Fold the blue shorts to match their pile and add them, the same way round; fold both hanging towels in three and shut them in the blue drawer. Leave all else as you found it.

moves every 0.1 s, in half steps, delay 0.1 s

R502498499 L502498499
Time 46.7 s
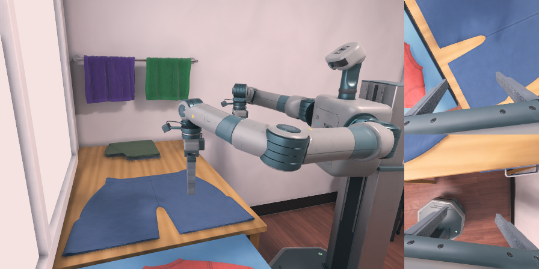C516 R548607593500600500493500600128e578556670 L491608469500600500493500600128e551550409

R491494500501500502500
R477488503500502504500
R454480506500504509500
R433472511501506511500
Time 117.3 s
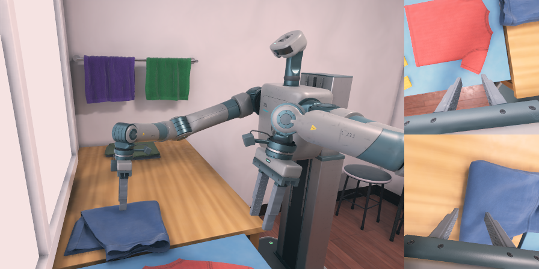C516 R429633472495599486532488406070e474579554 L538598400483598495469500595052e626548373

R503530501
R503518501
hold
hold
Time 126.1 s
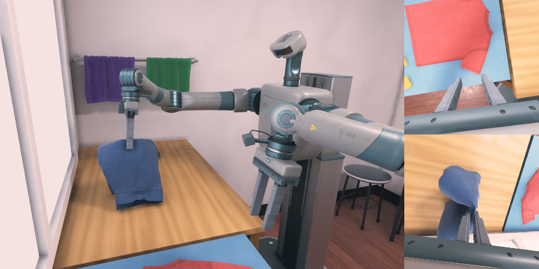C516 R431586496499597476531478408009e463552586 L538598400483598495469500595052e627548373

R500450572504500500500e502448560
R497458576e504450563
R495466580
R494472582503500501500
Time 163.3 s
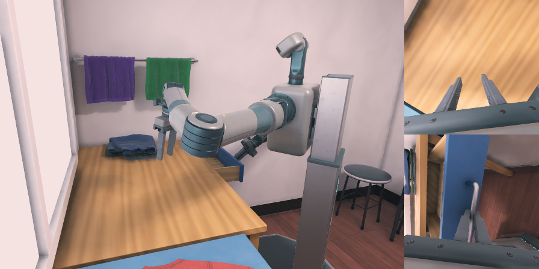C516 R552666666425560474557580520012e670577704 L463598507485598509553500585052e501548422

R525502514
R525502514
R525502514
R528502515
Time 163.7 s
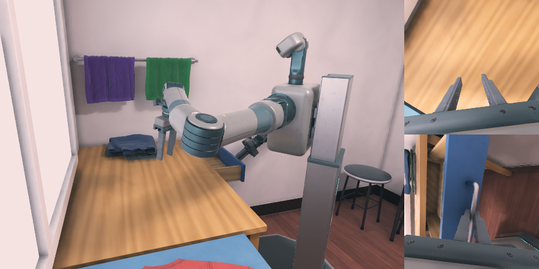C516 R554666667425560474557580520012e671575704 L463598507485598509553500585052e501548422

R528502515
R528502515
R525502514
R525502514
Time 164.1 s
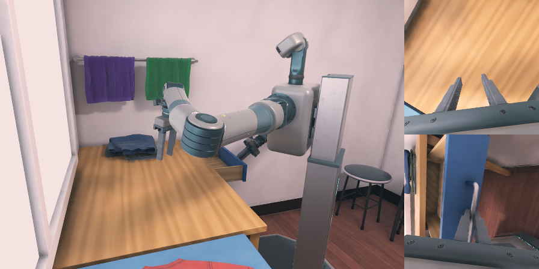C516 R557666668425560473557580520012e673574704 L463598507485598509553500585052e501548422

R525502514
R527502513
R528502515
R528502515
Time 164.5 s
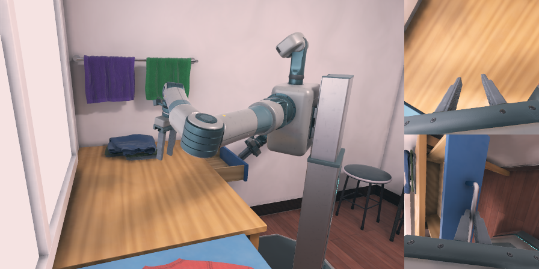C516 R559666669425560473557580520012e674573703 L463598507485598509553500585052e501548422

R528502515
R525502514
R525502514
R525502514
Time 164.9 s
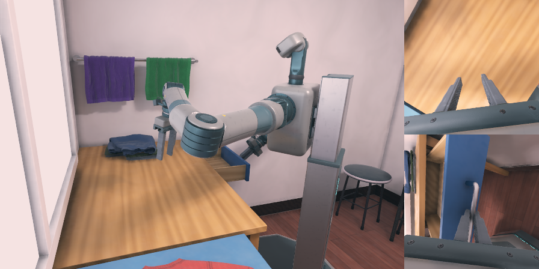C516 R562666669425560473557580520012e676571703 L463598507485598509553500585052e501548422

R525502514
R526502515
R528502515
R528502515
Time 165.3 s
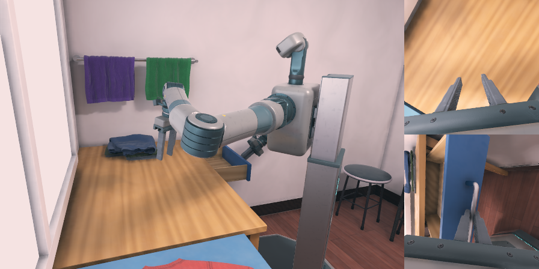C516 R564666670425560473557580520012e677570703 L463598507485598509553500585052e501548422

R528502515
R525502514e505480502
R525502514
R525502514
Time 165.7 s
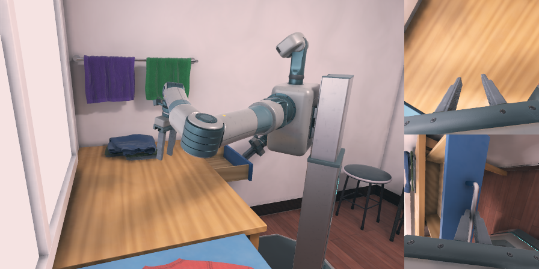C516 R567666671425560473557580520012e678568702 L463598507485598509553500585052e500548422

R528502515
R528502515
R528502515
R526502515
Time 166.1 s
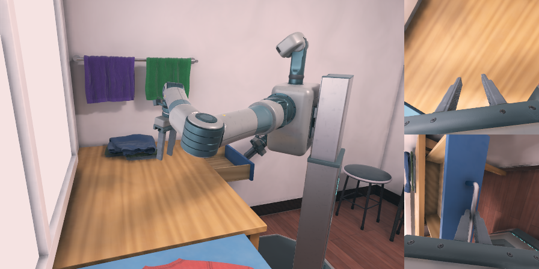C516 R569666672425560473557580520012e679566702 L463598507485598509553500585052e501548422

R525502514
R525502514
R526502515
R528502515
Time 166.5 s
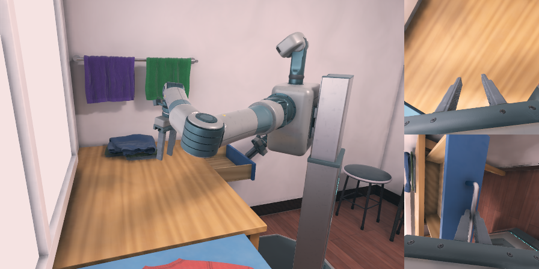C516 R571666673425560473557580520012e680565702 L463598507485598509553500585052e501548422

R528502515
R526502515
R525502514
R526502515
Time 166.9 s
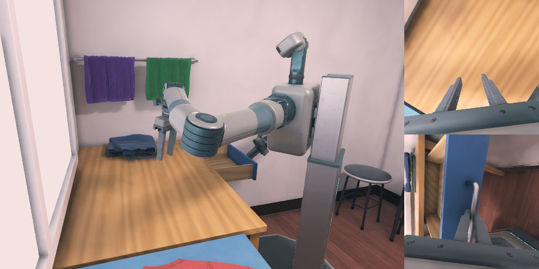C516 R574666673425560473557580520012e681563702 L463598507485598509553500585052e501548422

R526502515
R528502515
R526502515
R526502515
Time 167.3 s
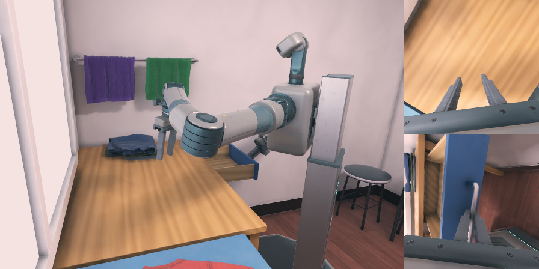C516 R576666674425560473557580520012e682562702 L463598507485598509553500585052e501548422

R526502515
R528502515
R528502515
R528502515
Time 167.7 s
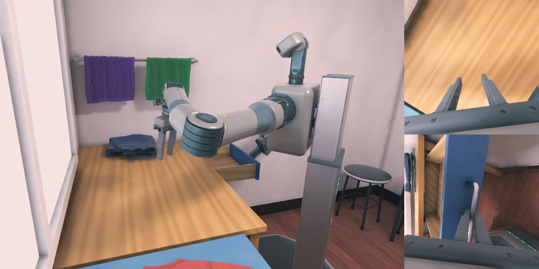C516 R578666675425560473557580520012e682560702 L463598507485598509553500585052e500548422

R526502515
R526502515
R526502515
R526502515
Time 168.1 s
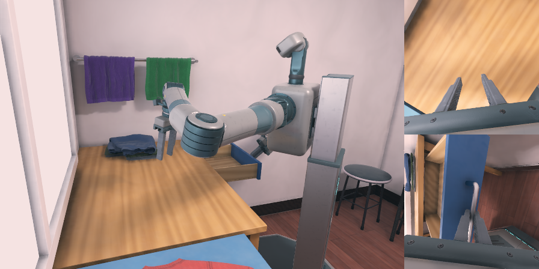C516 R581666676425560473557580520012e683559701 L463598507485598509553500585052e500548422

R526502515
R526502515
R526502515
R526502515
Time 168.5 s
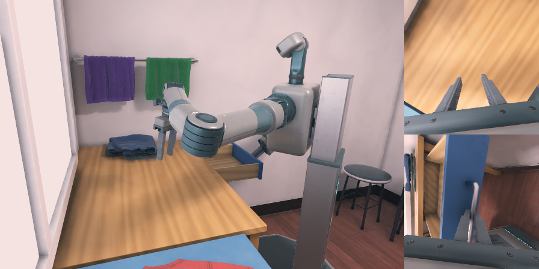C516 R583666677425560473557580520012e684558701 L463598507485598509553500585052e500548422

R528502515
R528502515
R528502515
R526502515
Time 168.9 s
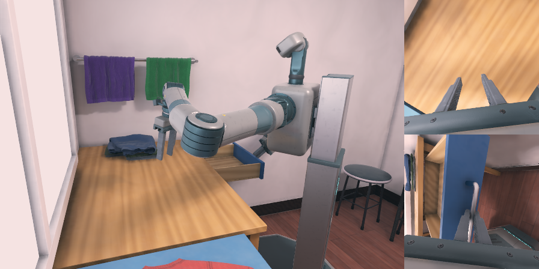C516 R585666677425560473557580520012e684556701 L463598507485598509553500585052e500548422

R525502514
hold
R517502511
hold
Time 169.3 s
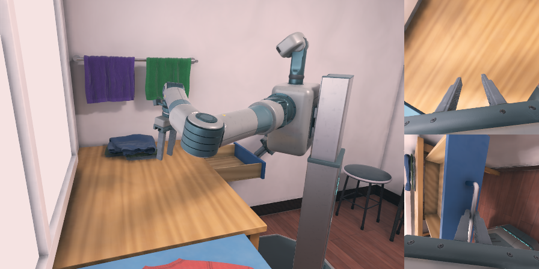C516 R587666678425560473557580520012e685555701 L463598507485598509553500585052e500548422

hold
R503500501500500500500
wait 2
R503500501
R502498499
